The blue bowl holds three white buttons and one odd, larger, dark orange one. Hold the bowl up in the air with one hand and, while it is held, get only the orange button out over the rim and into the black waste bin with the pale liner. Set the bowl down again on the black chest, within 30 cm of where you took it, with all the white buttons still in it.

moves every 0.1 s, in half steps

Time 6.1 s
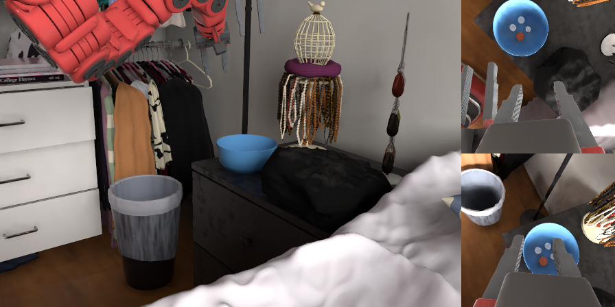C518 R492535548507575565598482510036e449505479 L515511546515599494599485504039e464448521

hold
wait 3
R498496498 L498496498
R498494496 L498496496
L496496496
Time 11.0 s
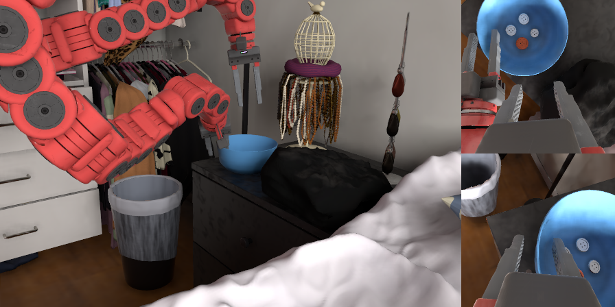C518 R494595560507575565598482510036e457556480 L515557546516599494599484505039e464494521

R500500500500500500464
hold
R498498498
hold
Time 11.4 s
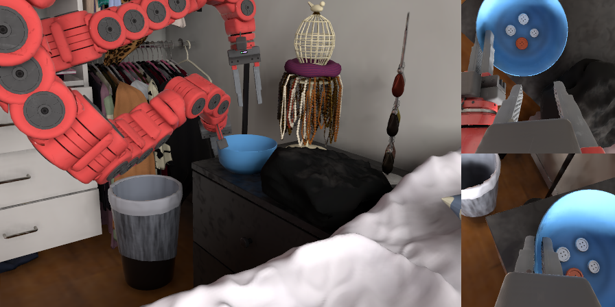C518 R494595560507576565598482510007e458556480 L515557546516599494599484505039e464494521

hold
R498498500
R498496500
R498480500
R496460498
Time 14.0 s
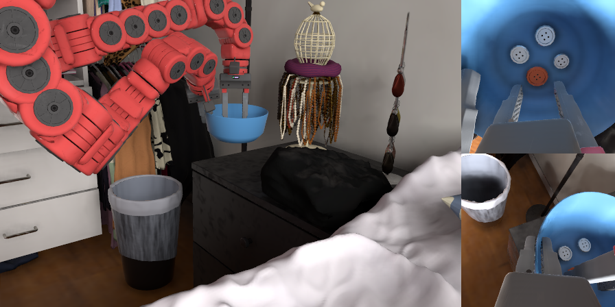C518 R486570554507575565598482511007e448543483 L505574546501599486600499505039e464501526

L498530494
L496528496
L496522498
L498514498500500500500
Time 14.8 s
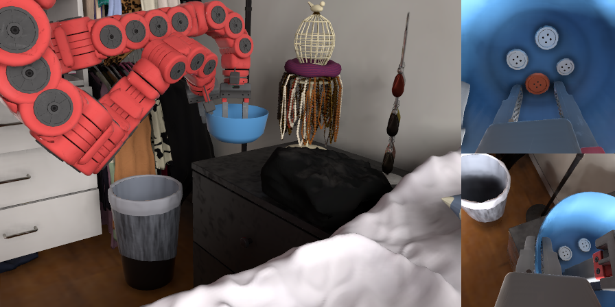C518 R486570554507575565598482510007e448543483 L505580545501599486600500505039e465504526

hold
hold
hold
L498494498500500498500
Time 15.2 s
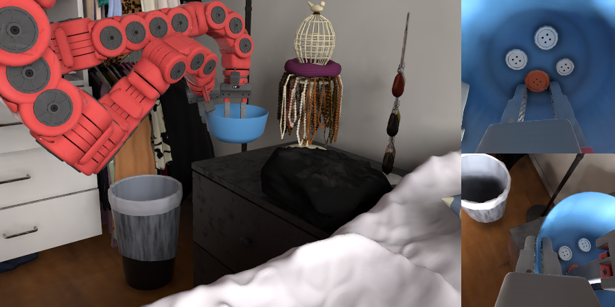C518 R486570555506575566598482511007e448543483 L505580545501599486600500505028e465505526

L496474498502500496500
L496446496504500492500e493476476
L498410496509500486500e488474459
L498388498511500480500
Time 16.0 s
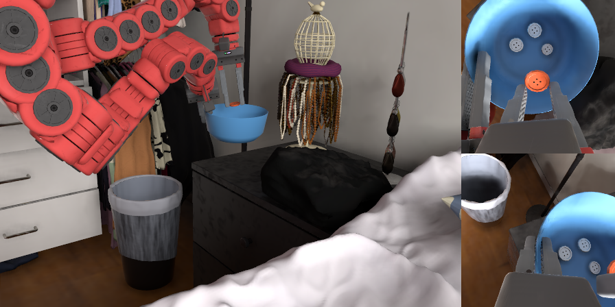C518 R486570555507575565598482511007e448543483 L505557545516599494599484505028e459499515

hold
L498496500
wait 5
L498498502
hold
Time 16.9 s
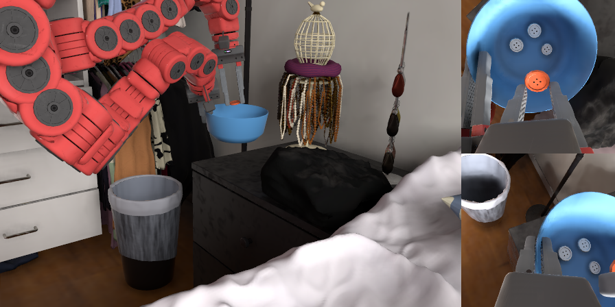C518 R486570555507575565598482510007e448543483 L505556545516598494599484505028e459498515

hold
hold
hold
L485492527
L468490559
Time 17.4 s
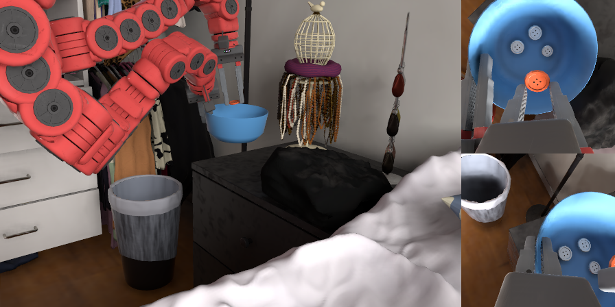C518 R486570555507575565598482511007e448543483 L504556548516598494599484504028e459498516

L448492594504500500500
L438498610508500500500
L429506615512500500500
L423514615514498501500
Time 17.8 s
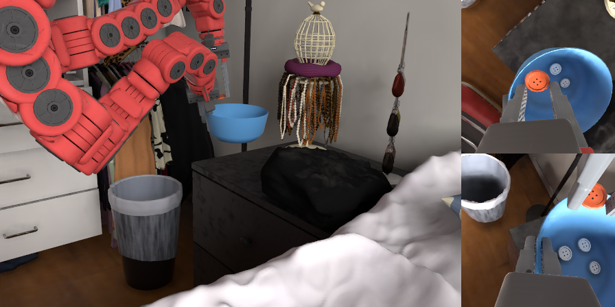C518 R486570555507575565598482510007e448543483 L494556566516599498599484504028e454497527

L420524613516498501500
L418534609516498501500
L418542605516498501500
L418548599516500501500
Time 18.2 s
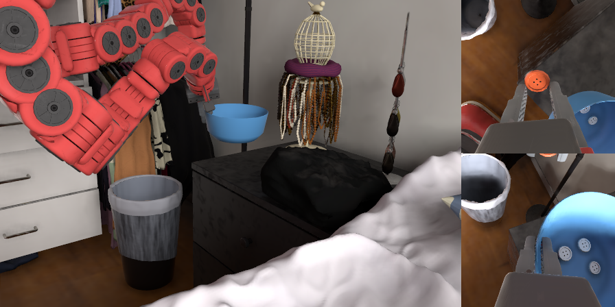C518 R486570555507575565598482511007e448543483 L480563585516599506599484503028e447503537

L416556595516500501500
L414564589514500501500
L417570585514498501500
L417574579516498501500
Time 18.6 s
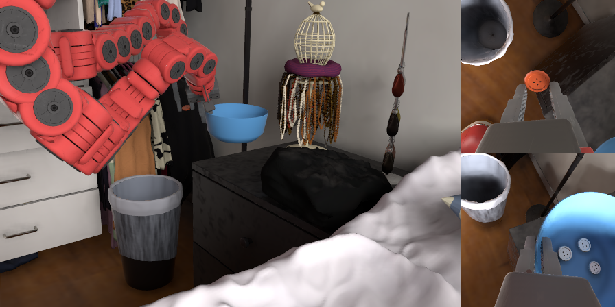C518 R486570555507575565598482511007e448543483 L467572598515598513599484503028e438510544

L419580573516498501500
L417588567516498501500
L421592563516498501500
L424596559516500501500
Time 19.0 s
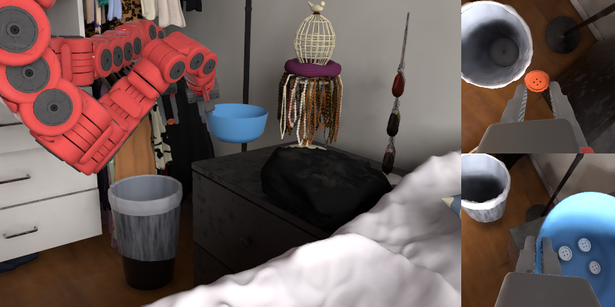C518 R486570555507575565598482511007e448543483 L452589612514596522599485502028e430519548

L428600553514500501500
L428604549516500501500
L430608543516498499500
L434612537516498499500
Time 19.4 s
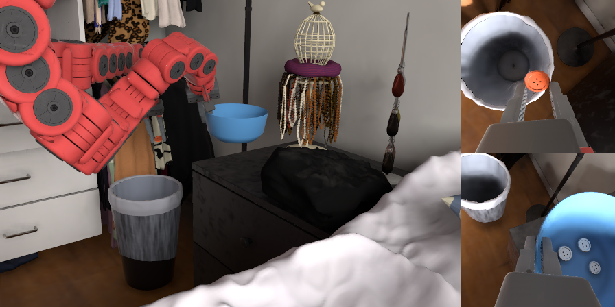C518 R486570555507575565598482511007e448543483 L441605620514595529599485501028e423528552

L439616532516498501500
L445618528514498501500
L451622520512500500500
L455624516510500500500
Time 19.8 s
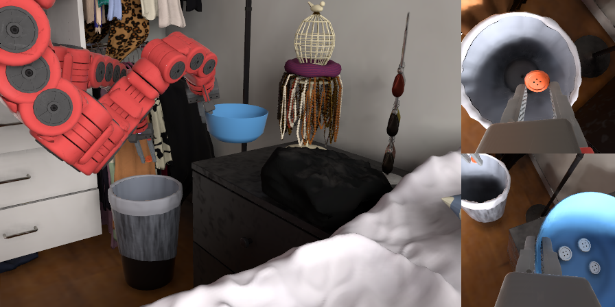C518 R486570555507575565598482510007e448543483 L431628626513592537599486500028e418539556

L460628508
L466628501
L476618495502500498500
L486602489
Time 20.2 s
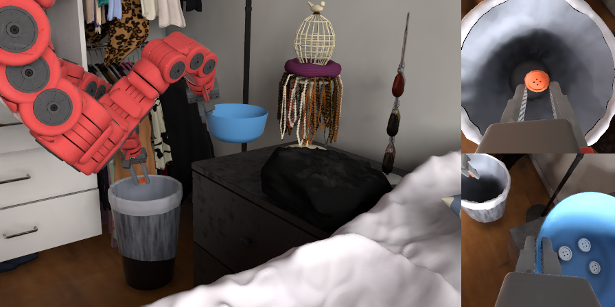C518 R486570555507575565598482511007e448543483 L424649627512592538599487500028e412556559

L496566490
L502532492500500498516
L504508494500500498500
hold
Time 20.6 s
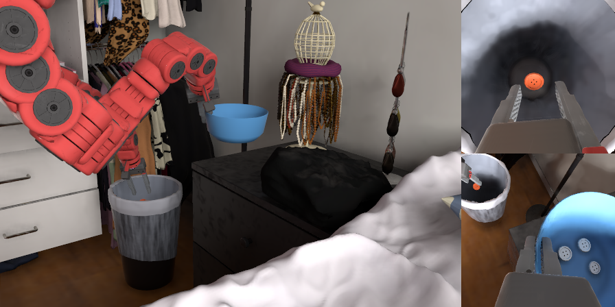C518 R486570555507575565598482511007e448543483 L424656626513592538599486501042e408564559

hold
hold
hold
hold
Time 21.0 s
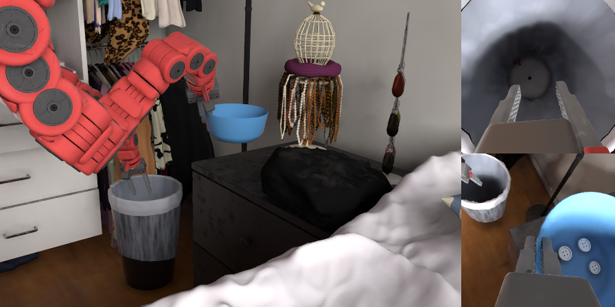C518 R486570555507575565598482511007e448543483 L424656626513591538599485501044e408565559

hold
L502494496
hold
hold
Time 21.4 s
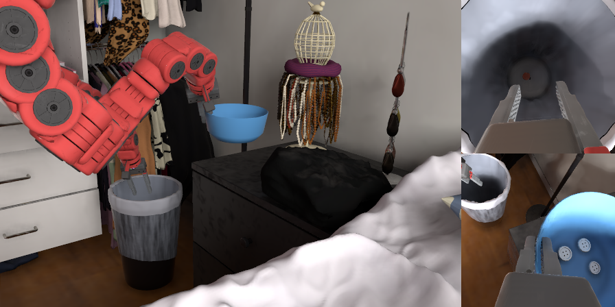C518 R486570555507575565598482511007e448543483 L425656626513591538599485500044e409564559

hold
hold
R512514506500500498500 L498472498
R525532515 L498448498
R535560521 L498416500
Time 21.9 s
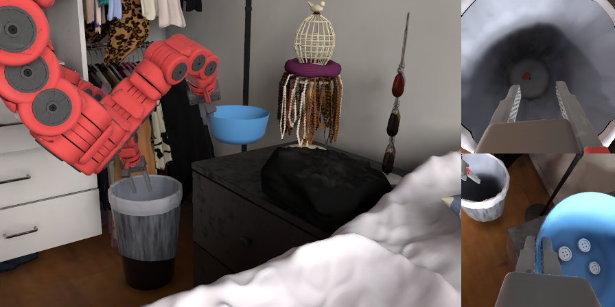C518 R487572556507576565598482511007e450544483 L425652626514591538599485500044e410561558

R541576522 L498402498
R533588519 L500390498
R528588513 L500392494e518402495
R516574507 L498406496e510410498
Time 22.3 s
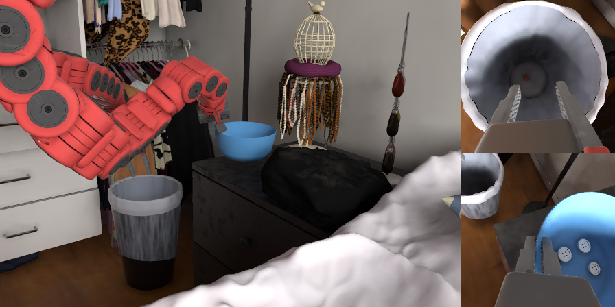C518 R493585560507576565598482511007e457551481 L424638626514591539599485500044e413546557

R508556502502502498500 L498428496e504422504
R502534500 L498456496
R504518500
R502506498
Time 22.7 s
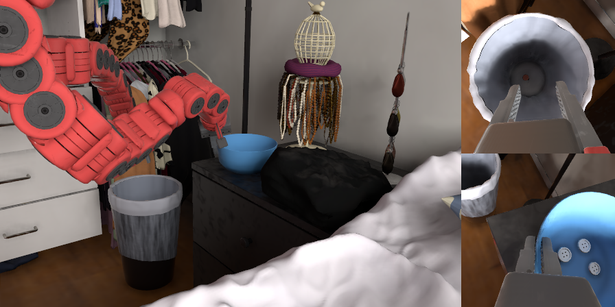C518 R494595561508575565598481510007e457556480 L424627625514591538599485500044e413535558

L500496498
hold
hold
R500500498500500502529
hold
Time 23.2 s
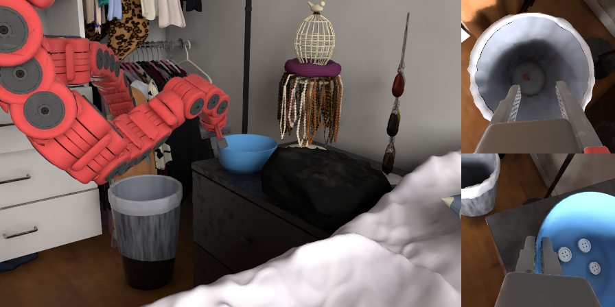C518 R494595561508575565598481510007e457556480 L424627625513591538599485500044e413535558

hold
hold
hold
hold
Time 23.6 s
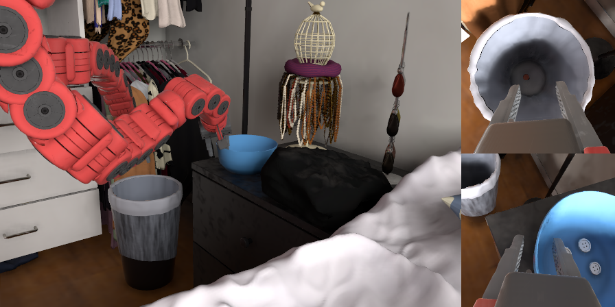C518 R494595561507576565598481510036e458556480 L424627625513591538599485500044e413535558

R498484488
R497462470
R494434452
R492410440
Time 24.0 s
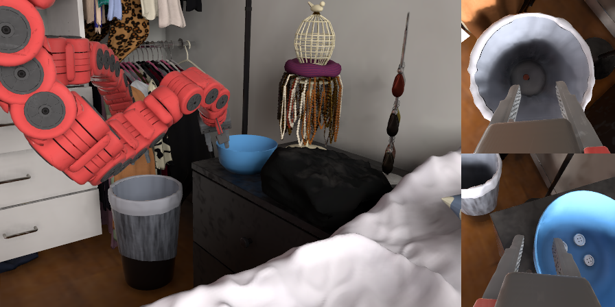C518 R494588555508575565598481510036e455555479 L424627625513591538599485500044e413535558

R492402442
R492408456500500500500
R493432474
R494460488
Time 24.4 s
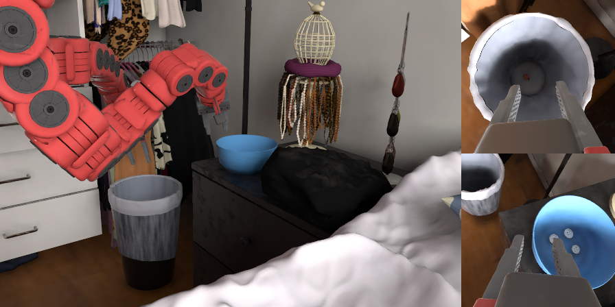C518 R493575548508575566598481510036e452548480 L425627625513591538599485500044e414535558

hold
R500492498
hold
hold
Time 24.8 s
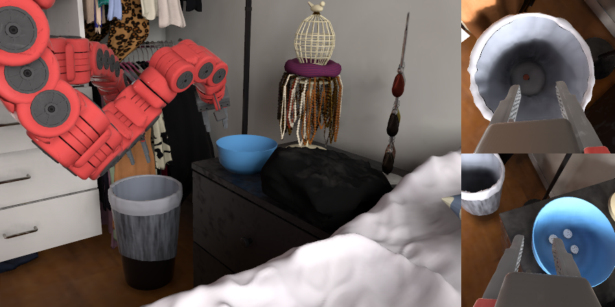C518 R493574548508575565598481510036e452546480 L424627625513591538599485500044e413535558

hold
hold
hold
hold
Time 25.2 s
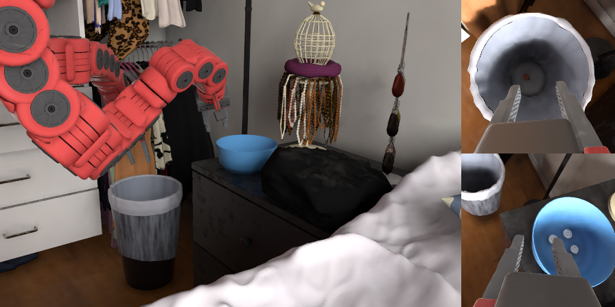C518 R493574548508575565598481510036e452546480 L424627625513591538599485500044e413535558

hold
hold
hold
hold
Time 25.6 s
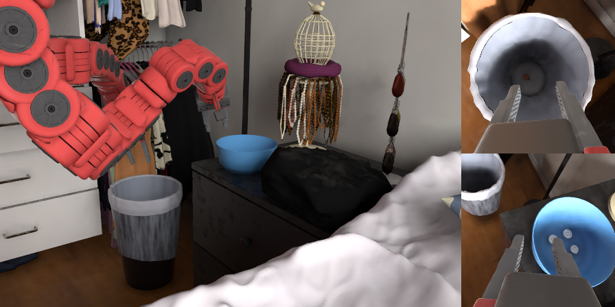C518 R493574548508575565598481510036e452546480 L424627625513591538599485500044e413535558

done
